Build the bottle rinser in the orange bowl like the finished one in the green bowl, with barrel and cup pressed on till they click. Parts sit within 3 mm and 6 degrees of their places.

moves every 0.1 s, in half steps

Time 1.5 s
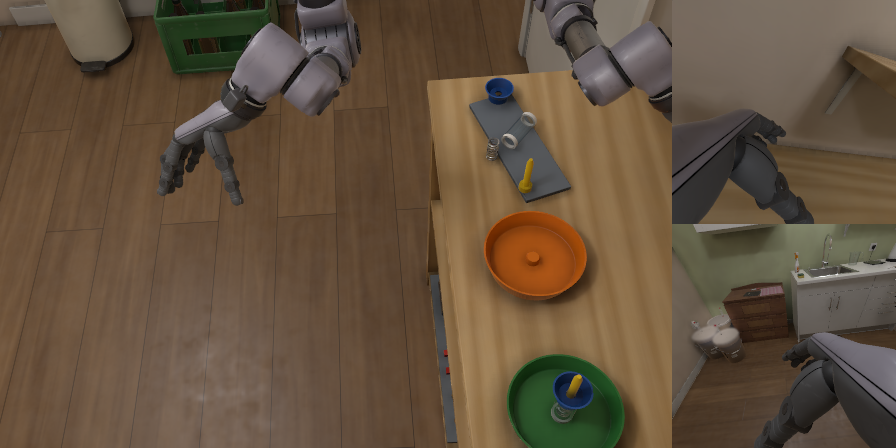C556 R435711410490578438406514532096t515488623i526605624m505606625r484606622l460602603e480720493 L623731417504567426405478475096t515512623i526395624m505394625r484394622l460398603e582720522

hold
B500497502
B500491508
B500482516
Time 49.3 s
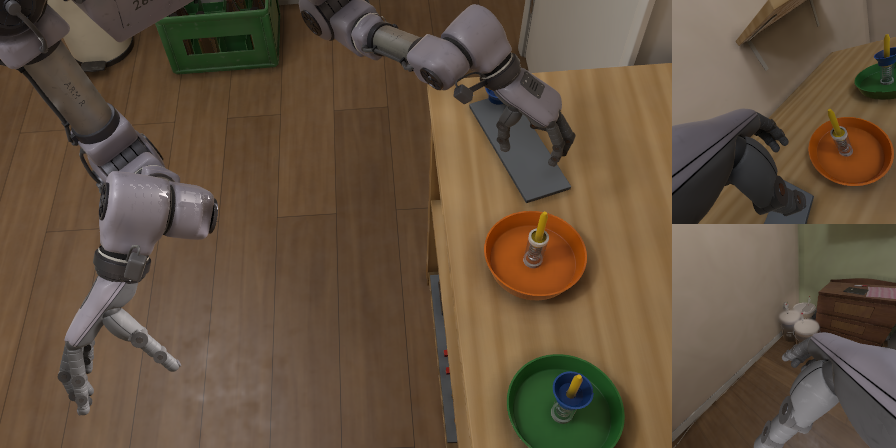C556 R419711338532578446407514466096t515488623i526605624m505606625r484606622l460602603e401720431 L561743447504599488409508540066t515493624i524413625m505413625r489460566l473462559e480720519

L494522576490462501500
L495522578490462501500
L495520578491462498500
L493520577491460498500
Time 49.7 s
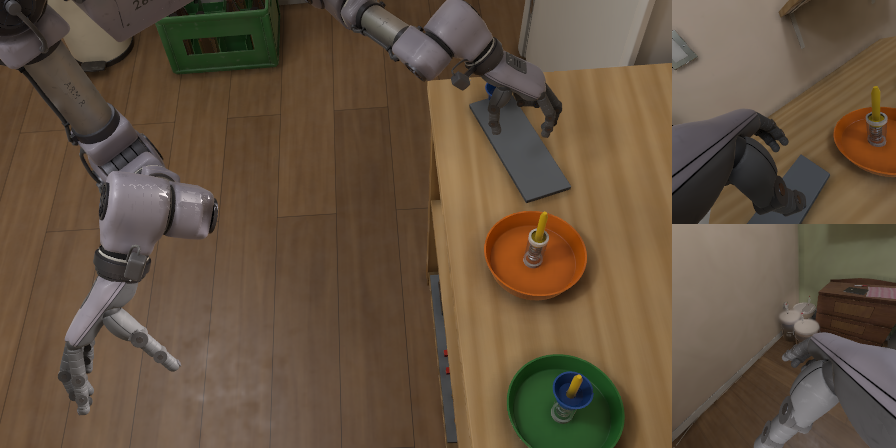C556 R419711338532578446407514466096t515488623i526605624m505606625r484606622l460602603e401720431 L560747465508598482401510510066t515494624i524413625m505413625r489460566l473462559e476716535

L493522579492460500500
L495522578492460500500
L494520576492462500500
L493520577489462499500
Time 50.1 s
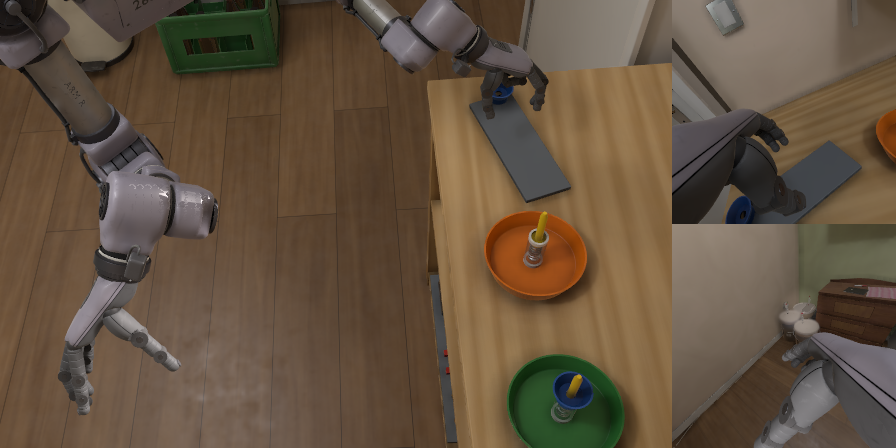C556 R419711338532578446407514466096t515488623i526605624m505606625r484606622l460602603e401720431 L559752481514597479402510481066t515494624i524413625m505413625r489460566l473462559e474709549

L493520579489460499500
L495522578492460500500
L494522576492460500500
L494520576491462498500
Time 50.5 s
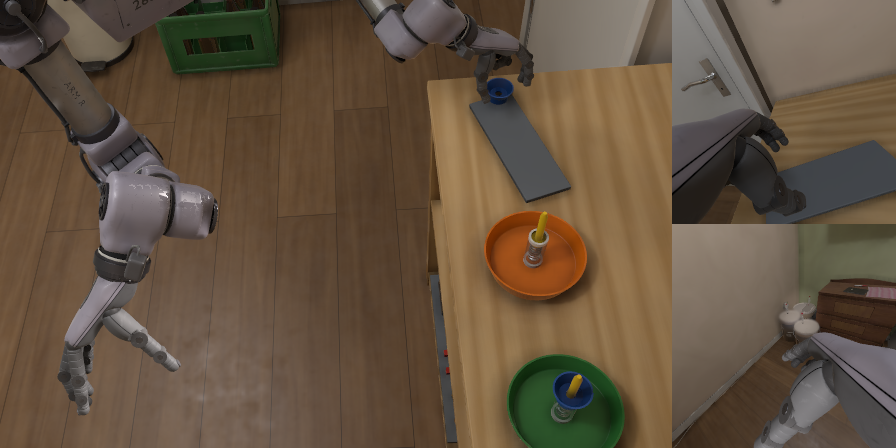C556 R419711338532578446407514466096t515488623i526605624m505606625r484606622l460602603e401720431 L558756496520595477410508457066t515494624i524413625m505413625r489460566l473462559e475701560

L494518574491462498500
L496520574492462500500
L496516559492470500500
L496512545494478500500
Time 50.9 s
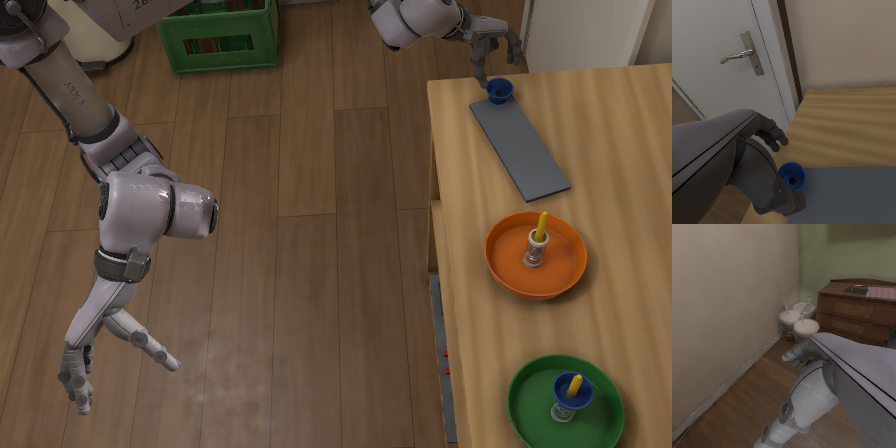C556 R419711338532578446407514466096t515488623i526605624m505606625r484606622l460602603e401720431 L557760511526594477425505434066t515494624i524413625m505413625r489460566l473462559e477693568

L497508526498486501500
L501502510
hold
L500500500
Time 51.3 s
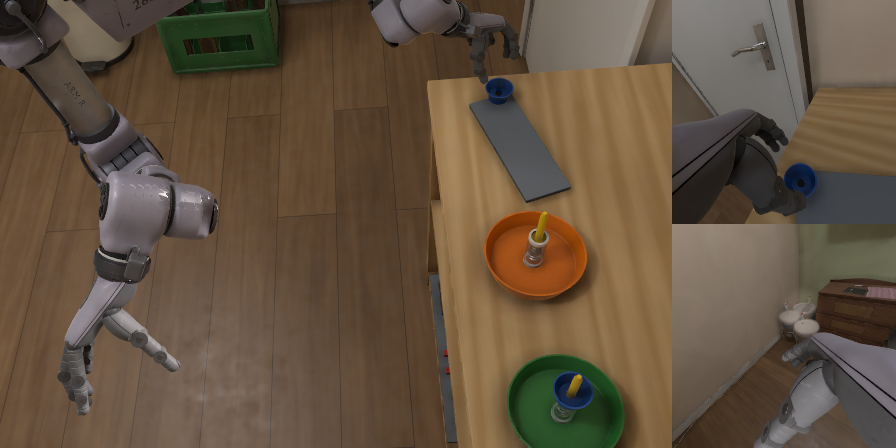C556 R419711337532578446407514466096t515488623i526605624m505606625r484606622l460602603e401720431 L557761516528593477431503428066t515494624i524413625m505413625r489460566l473462559e478692570

hold
L503516495
L507538494
L507556490
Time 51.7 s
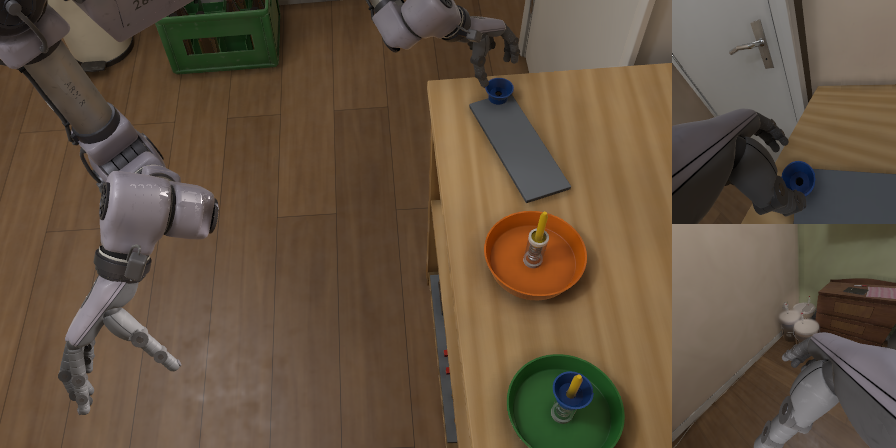C556 R419711338531578446407514466096t515488623i526605624m505606625r484606622l460602603e401720431 L558764515528593478431504428066t515494624i524413625m505413625r489460566l473462559e476695567

L507562490t500498500i500502500m500501500
L506554492t500495500i499505500m500504500
L503546495t500491500i499508500m500508500
L501528498t500489500i499510500m500510500
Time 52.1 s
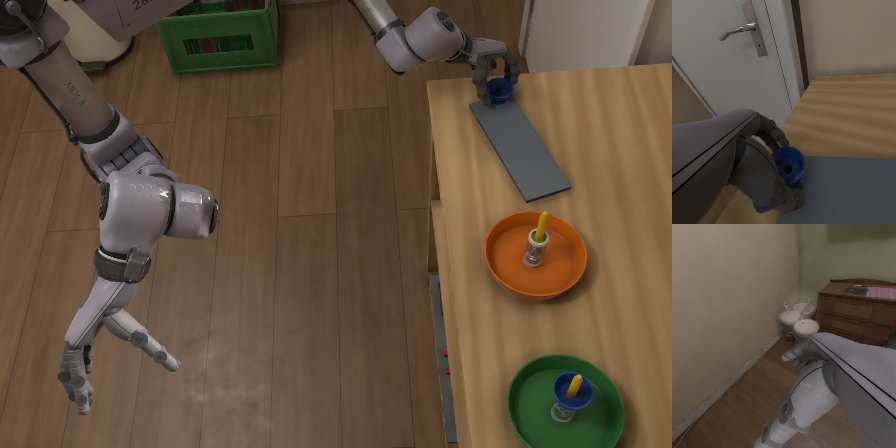C556 R419711338531578446407514466096t515488623i526605624m505606625r484606622l460602603e401720431 L559776514528593478431504428057t515489624i524418625m505417625r489460566l473462559e473703558

Lt500489500i499511500m500511500
Lt500490500i499511500m500511500
Lt500490500i499510500m500511500
Lt500503500i500499500m500505500
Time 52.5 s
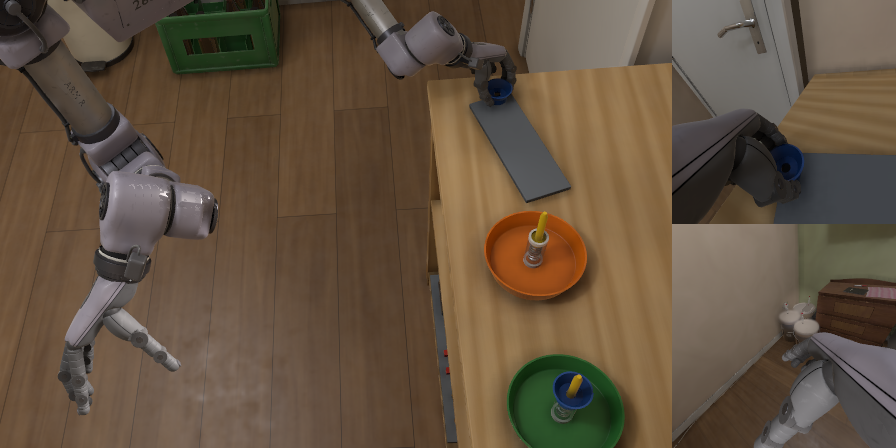C556 R419711338532578446407514466096t515488623i526605624m505606625r484606622l460602603e401720431 L559777513528593478431504428036t514480625i523428626m505430626r489460566l473462559e472703557

Lt502485497i499507499m500506498r500500499l500500499
Lt504461486i499518495m500516493r500500497l500500498
L500488500t507444470i498529489m500525487l500500497
L500468500t508445468i497531488m500527486r500500497
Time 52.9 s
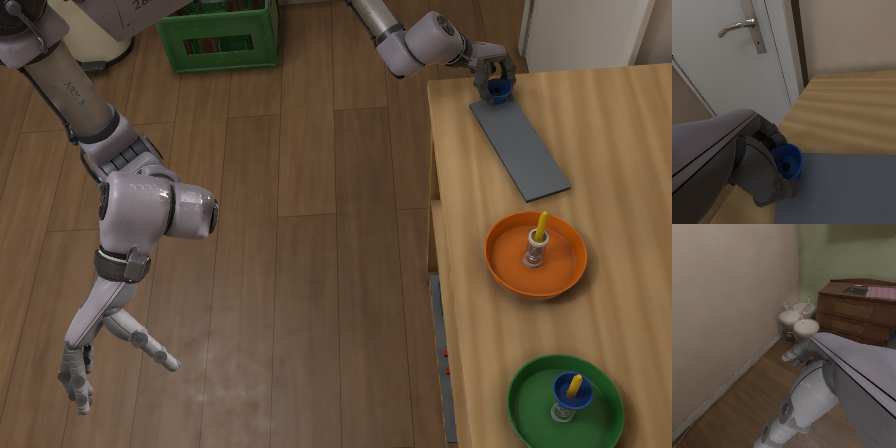C556 R419711338531578446407514466096t515488623i526605624m505606625r484606622l460602603e401720431 L559776513528593478431503428031t514476624i523429625m505431625r489460564l473462558e472703558

L501450502t509445467i497533487m500529485r500500497l500500498
L501442502m500530485l500500498
L500448500t511446468r500500497l500500498
L500458500l500500498
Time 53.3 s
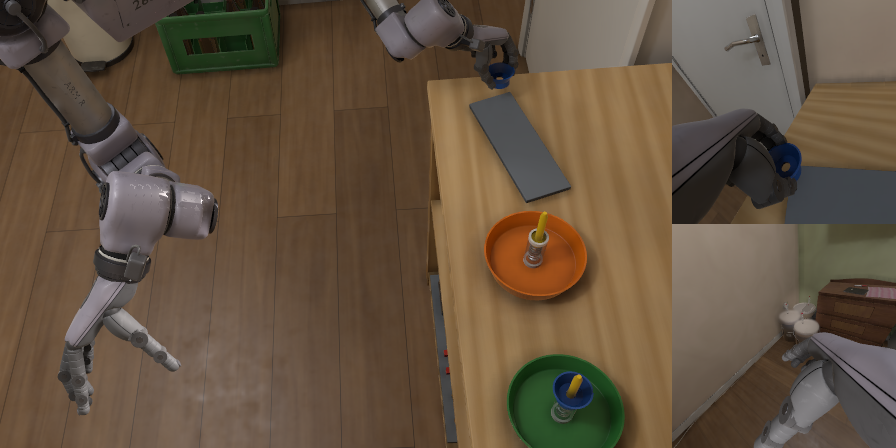C556 R419711338532578446407514466096t515488623i526605624m505606625r484606622l460602603e401720431 L559766514528593478431504428031t512475623i523429625m505431625r489460561l473462555e476697564

L500474500t511448471i497532488m500529485r500499497l500499498
Lt510451474i497530489m500527487r500499497l500499498
Lt510453476i498529490m500526488l500499498
Lt509454477i498528490m500525488r500499498l500499498
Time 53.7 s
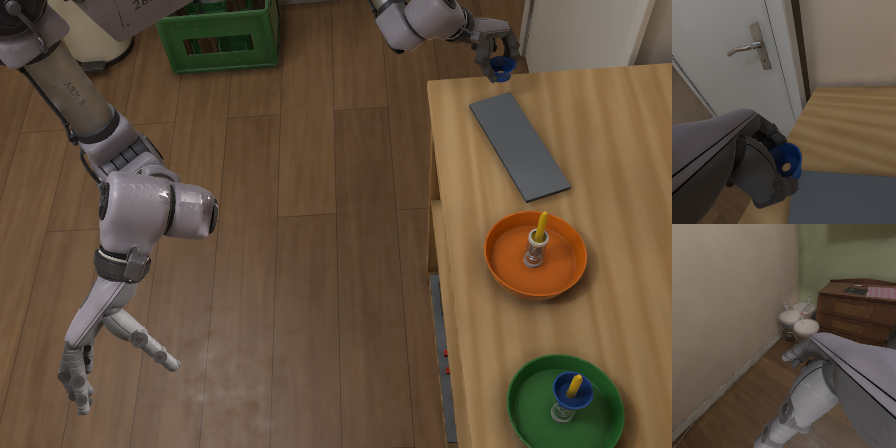C556 R419711338532578446407514466096t515488623i526605624m505606625r484606622l460602603e401720431 L559762514528593478431504428031t514476623i523429625m505431625r488459557l473461553e478695566

L501500498t508455479i498528491m500524489
L501496483500506500500r500499499l500499499
L502490462502514499500i498527491
L504482439502524499500t506456479r500499500
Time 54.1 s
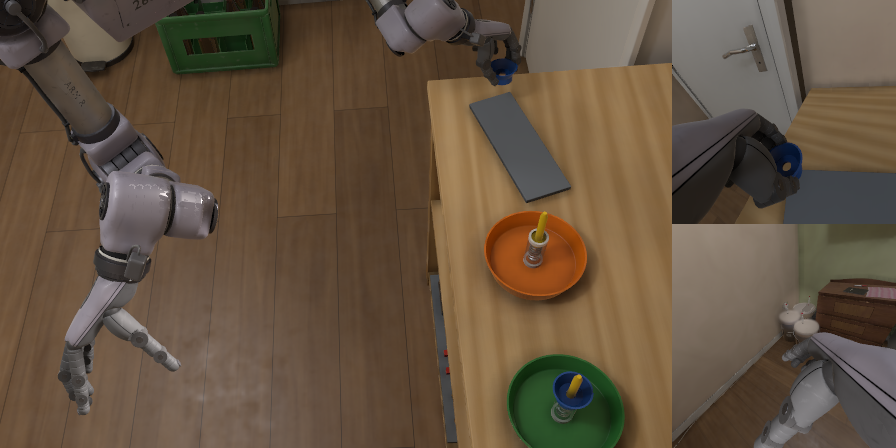C556 R419711338532578446407514466096t515488623i526605624m505606625r484606622l460602603e401720431 L559762511527593477428504430031t515476624i523428625m505431625r488458556l472460551e477697564

L506478419502532499500t507452476i498530490m500526488
L506476409504536499500t508450474i497531489m500527487
L504474405504536499500t508450473i497531488m500527486
L505474407504536499500
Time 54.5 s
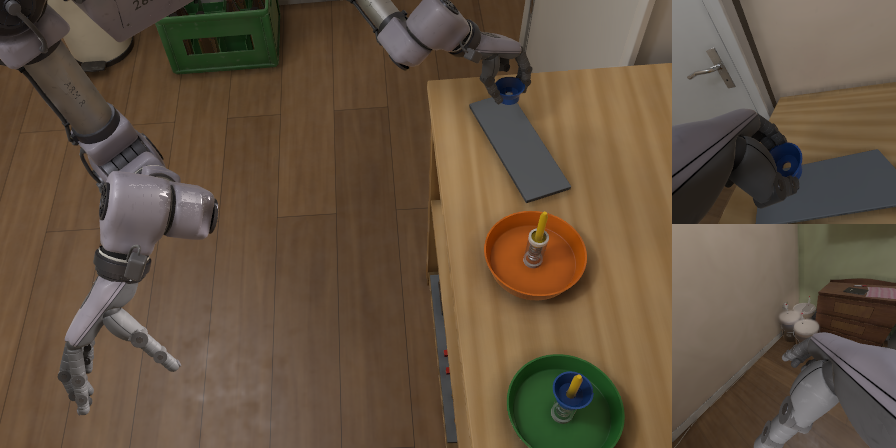C556 R419711338531578446407514466096t515488623i526605624m505606625r484606622l460602603e401720431 L560757494522594474415506448031t515476624i523428625m505431625r488457556l472460551e474706554

L507474407504536499500
L506474405504538499500t508449472
L504474405504538501500
L506474405504538501500
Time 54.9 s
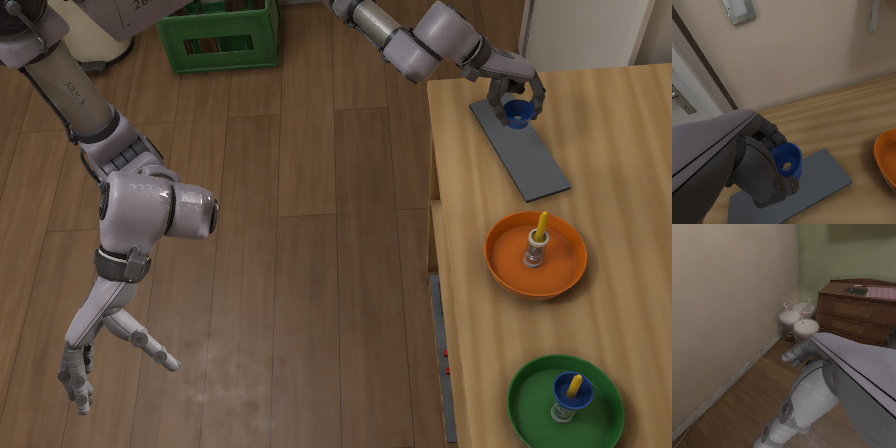C556 R419711338531578446407513466096t515488623i526605624m505606625r484606622l460602603e401720431 L561751472514595472403508476031t515476623i523429625m505431625r488457556l472460551e473714539

L507474407502536499500
L505476407502536499500
L505476407504536499500
L505474407504536499500
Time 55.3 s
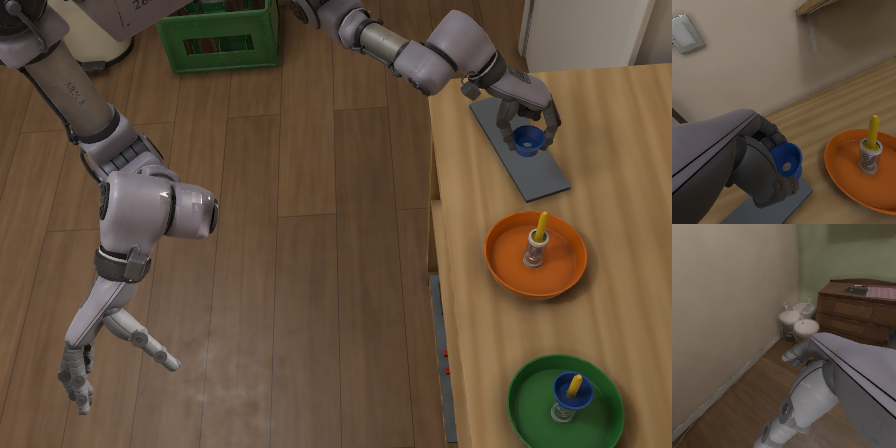C556 R419711338531578446407513466096t515488623i526605624m505606625r484606622l460602603e401720431 L561746452507596471400508503031t515476623i523429625m505431625r488457556l472460551e475720521

L505474407504536499500
L507474407504538499500
L506474405504538501500
L506474411502534501500
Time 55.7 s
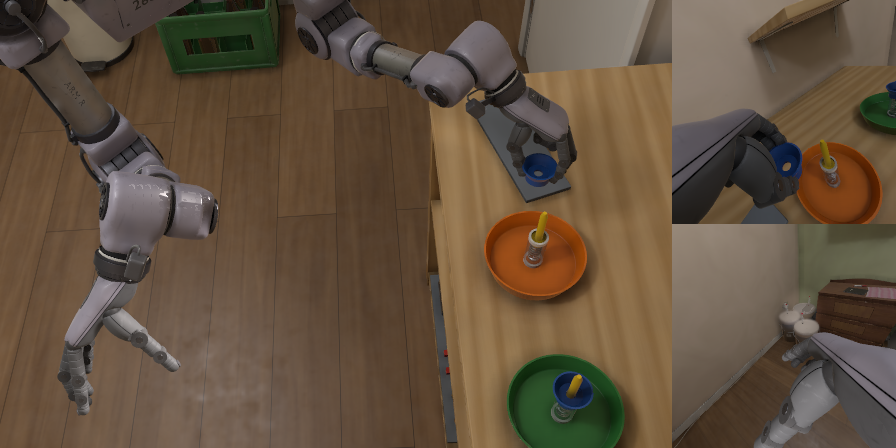C556 R419711338531578446407513466096t515488623i526605624m505606625r484606622l460602603e401720431 L562740432500596474405508529031t515476623i523429625m505431625r488457556l472460551e480721503

L505476413502532499500
L503490431502526499500
L502510456502518499500
L501518481
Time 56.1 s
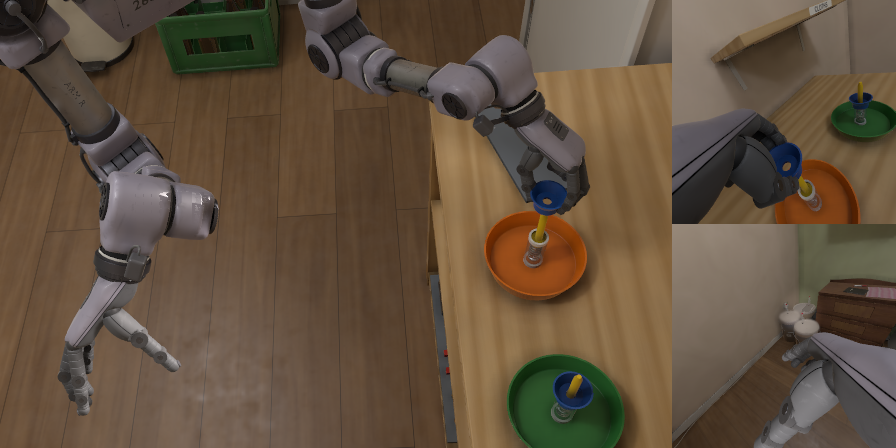C556 R419711337531578446407514466096t515488623i526605624m505606625r484606622l460602603e401720431 L563738418495597476412508547031t515476623i523429625m505431625r488457556l472460551e484719490

L500510494500504500500
hold
hold
L499516502499498498500
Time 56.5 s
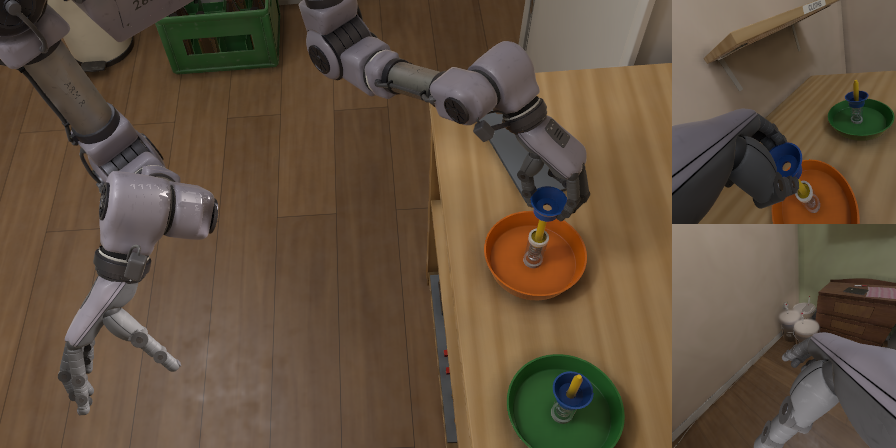C556 R419711338532578446407514466096t515488623i526605624m505606625r484606622l460602603e401720431 L563740417495597476413508548031t515476623i523429625m505431625r488457556l472460551e484719490

L499534502
L499550502
L501554502
L500552500
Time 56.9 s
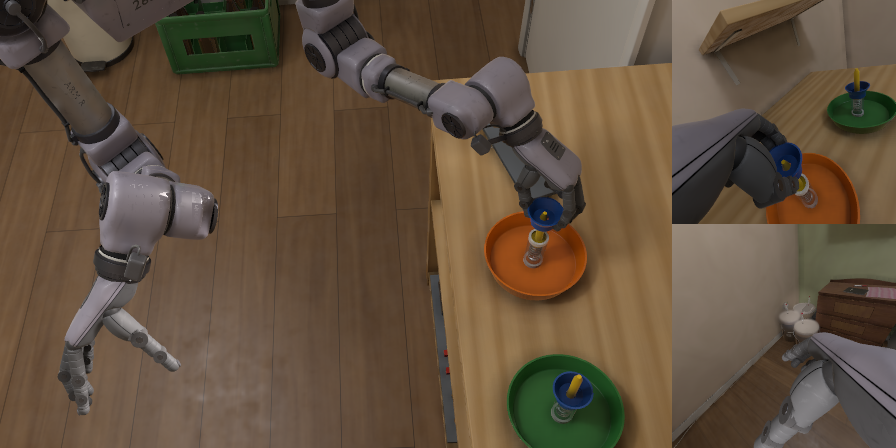C556 R419711338531578446407514466096t515488623i526605624m505606625r484606622l460602603e401720431 L563747417496597476413508548031t515476623i523429625m505431625r488457556l472460551e482720492

L500548500
L500538500499500498500
L501530502
L498526501
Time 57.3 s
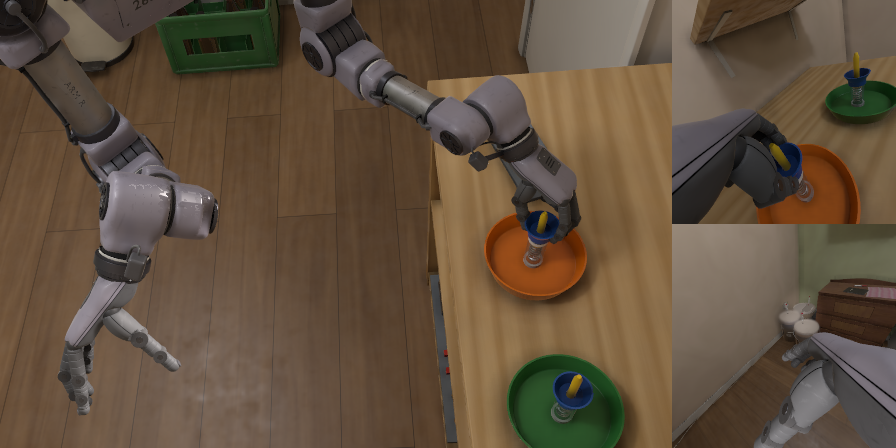C556 R419711338531578446407514466096t515488623i526605624m505606625r484606622l460602603e401720431 L563757417496597476413509548031t515476623i523429625m505431625r488457556l472460551e481720493

L498522501
L496522501
L495524504
L493528506
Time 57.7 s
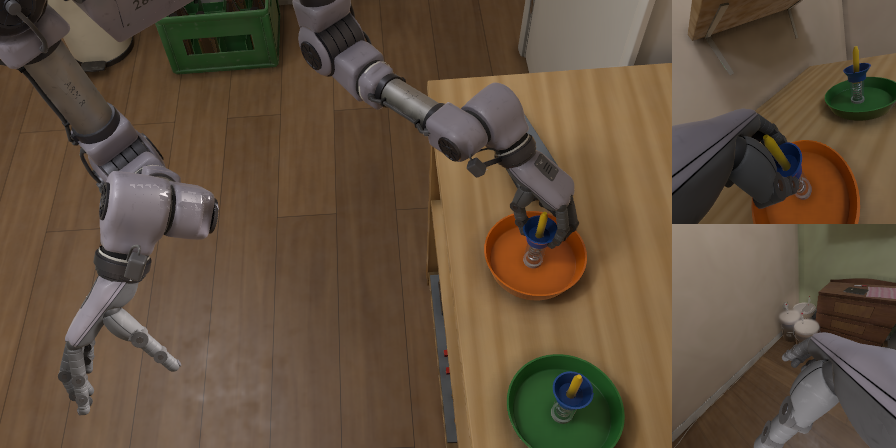C556 R419711338532578446407514466096t515488623i526605624m505606625r484606622l460602603e401720431 L563760417497597475413510548031t515476623i523429625m505431625r488457556l472460551e481720494

L490534507i497532488m500528486
L490534507t508447469
Lt508446468m500529486
hold
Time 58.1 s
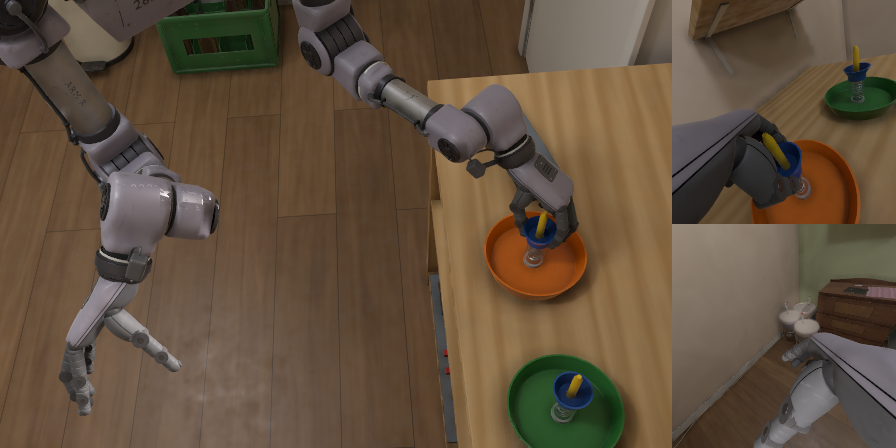C556 R420711337532578446407514466096t515488623i526605624m505606625r484606622l460602603e401720431 L563761417497597475413510548030t515476623i523429625m505431625r488457556l472460551e480720494

Lt508446468
L490528507
L493518504
L495506504
L498494501502500501500t508447470m500529486
L500486500
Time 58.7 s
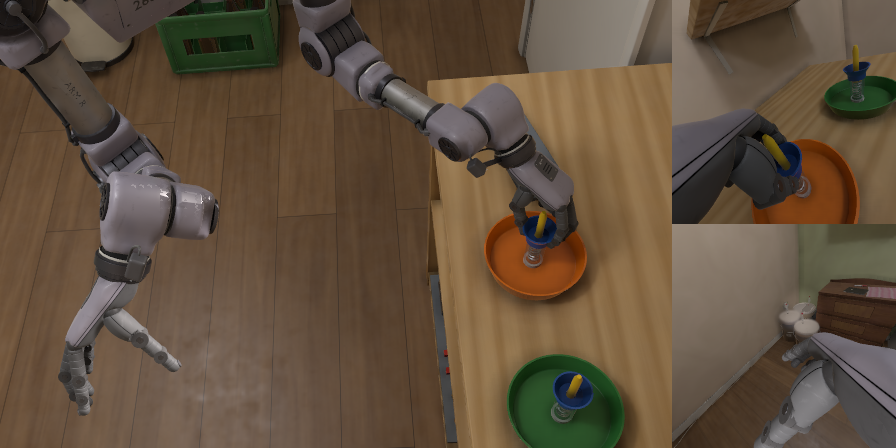C556 R419711337532578446407514466096t515488623i526605624m505606625r484606622l460602603e401720431 L562761417497597476413509548030t515475623i523429625m505431625r488457556l472460551e481720493

L501484498t508448471i497531489m500528486
Lt508450473i498530489m500527487
Lt507452475i498529490m500526488
Lt508453476i498528490m500525488
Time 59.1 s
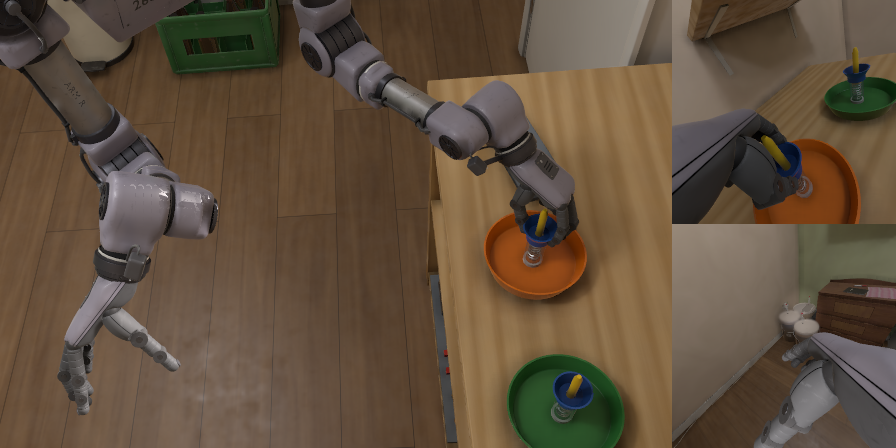C556 R419711338532578446407514466096t515488623i526605624m505606625r484606622l460602603e401720431 L562759417496597476413509548031t514475623i523429625m505431625r488457556l472460551e481720493

L502498499t505463485i498521494m500519492
L502502499501500498500t502487497i499508499m500507498
L502508499t499500500i500500501m500500501
L500506500t500500499i500499500m500499500
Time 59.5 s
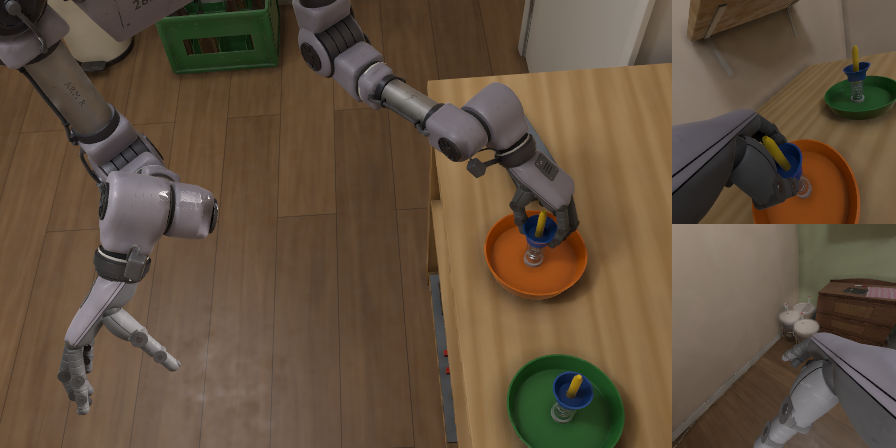C556 R419711338532578446407514466096t515488623i526605624m505606625r484606622l460602603e401720431 L562760417497597477413509548033t514477623i523428625m505431625r488457556l472460551e481720493

L500502500502500499500t500499500
Lt500499499i500499499m500499499
L500500500t500501500i500498500m500497500
Lt501506500i501493500m500493500r500501503l500501502
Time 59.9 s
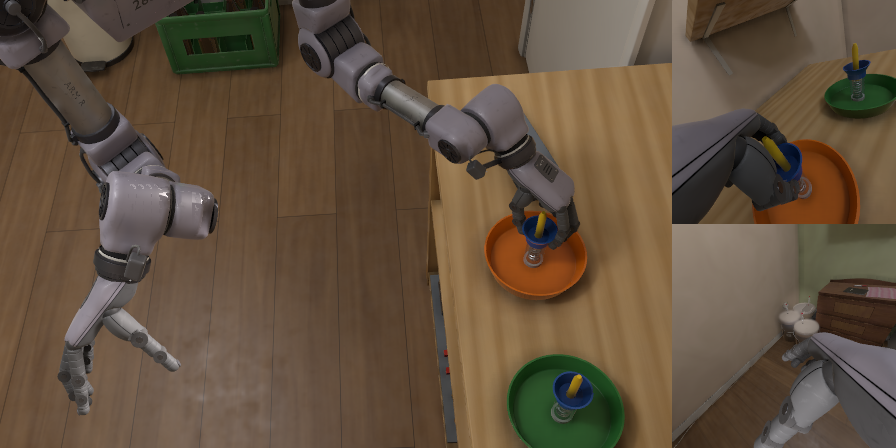C556 R419711338532578446407514466096t515488623i526605624m505606625r484606622l460602603e401720431 L562760417498597478413509548037t514480623i523426625m505429625r488457556l472460551e481720492

Lt501510501i501491500m500490500r500502506l501502505
Lt501511501i501489500m500490500r500503507l501502506
Li501492500m500492500r500502506l500501505
L501498502r500501504l500500504
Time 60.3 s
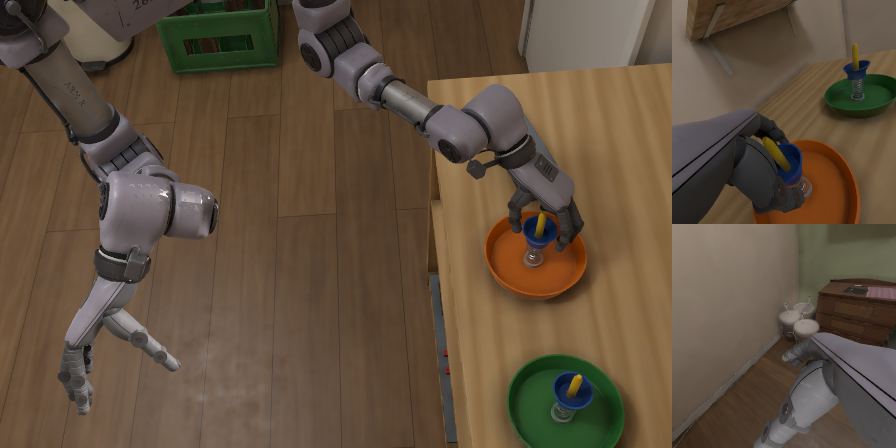C556 R419711338532578446407514466096t515488623i526605624m505606625r484606622l460602603e401720431 L562760417498597477413509548060t515490624i524414625m505417625r489460563l473462557e481720492

L501478504i500499500
L500452506i500502500
L501432510r500500501
L503422518t500501500i500501500m500498500
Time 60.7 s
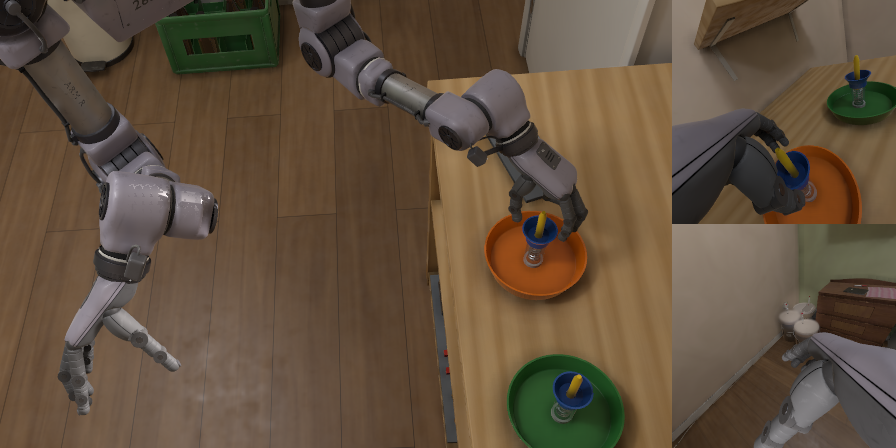C556 R419711338532578446407514466096t515488623i526605624m505606625r484606622l460602603e401720431 L563752418498597477413509548062t515492624i524415625m505415625r489460565l473462559e481720493

L507420533t500504500i500496500m500496500
L512428551m500496500
L516444572
L520462586
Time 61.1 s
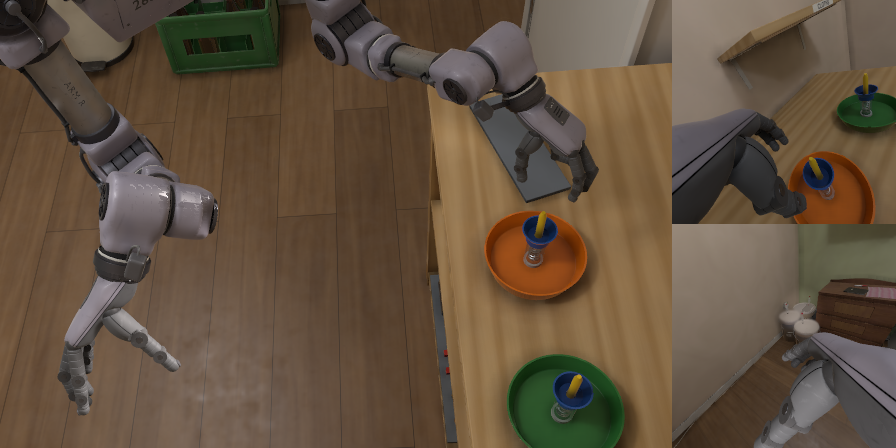C556 R419711337532578446407514466096t515488623i526605624m505606625r484606622l460602603e401720431 L565737428498597477413509548069t515495624i524411625m505411625r489460566l473462559e488720502

L518476578
L514486556
L506492527
L503498510
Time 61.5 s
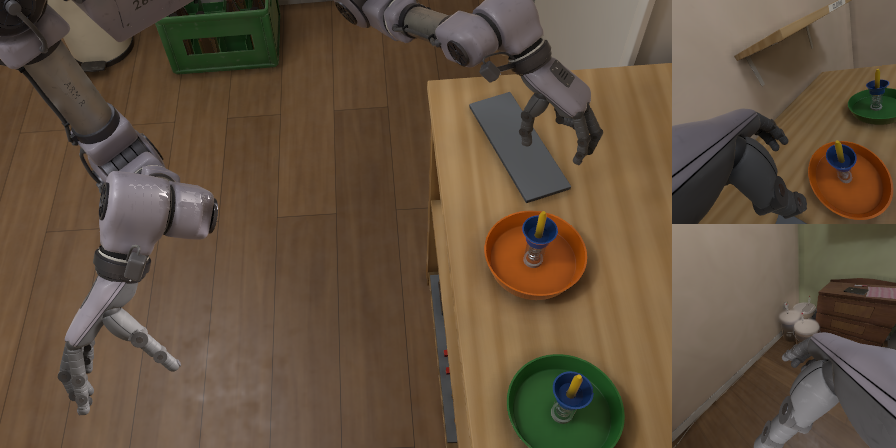C556 R419711338532578446407514466096t515488623i526605624m505606625r484606622l460602603e401720431 L568733441498597478413509548070t515496624i524411625m505411625r489460566l473462559e496717520

hold
hold
L500500500
hold
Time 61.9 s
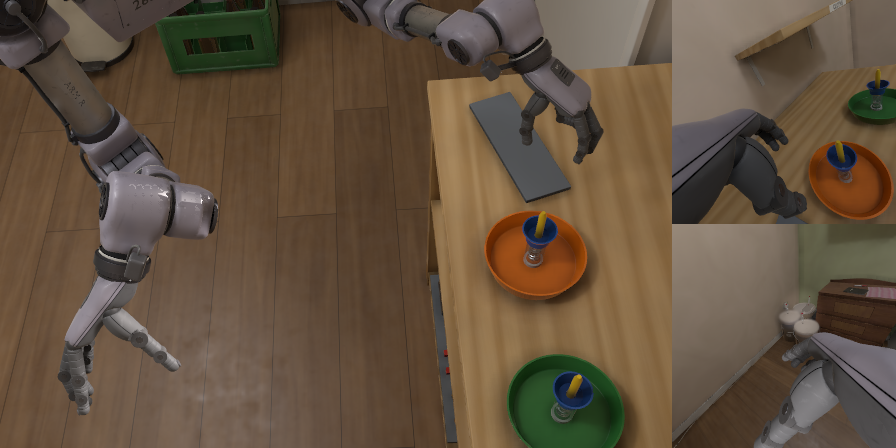C556 R419711338532578446407514466096t515488623i526605624m505606625r484606622l460602603e401720431 L568733441498597478413509548070t515496624i524411625m505411625r489460566l473462559e496717520

hold
hold
hold
hold
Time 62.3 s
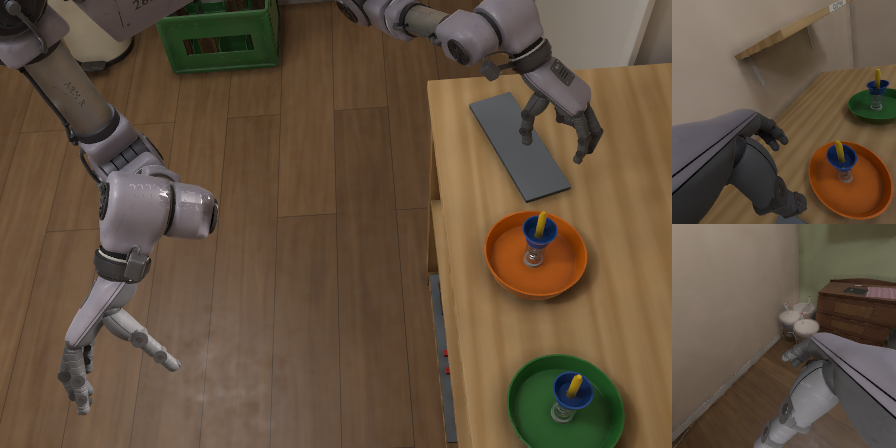C556 R419711338532578446407514466096t515488623i526605624m505606625r484606622l460602603e401720431 L568733441498597478413509548070t515496624i524411625m505411625r489460566l473462559e496717520

hold
hold
hold
hold
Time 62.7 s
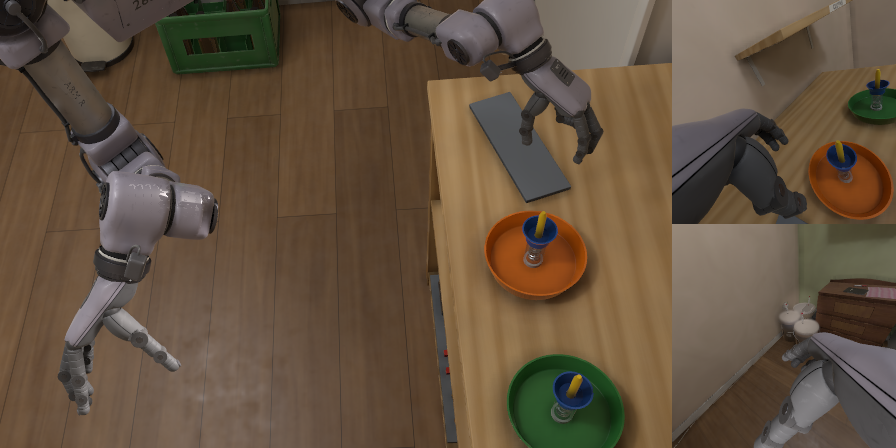C556 R419711338532578446407514466096t515488623i526605624m505606625r484606622l460602603e401720431 L568733441498597478413509548070t515496624i524411625m505411625r489460566l473462559e496717520

done
